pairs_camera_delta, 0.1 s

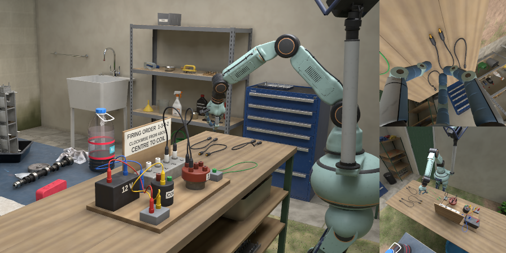R 120 -11 2074, -8 75 65, -14 -66 74, 20, tips 0 -34 147, 9 5 147, -8 5 146. Base. Camera 1491, 3 -97 -24

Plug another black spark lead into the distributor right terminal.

position x=+2 y=+4 z=+7 rotation rx=-3.8 ry=+9.9 rz=+7.6 grip=+1 thumb thumb_x=+0 thumb_y=+0 thumb_z=+0 index index_x=+0 index_y=+1 index_z=+0 middle middle_x=+0 middle_y=+0 middle_z=+1 | base forward=+0 left=+0 turn_left=+0.0
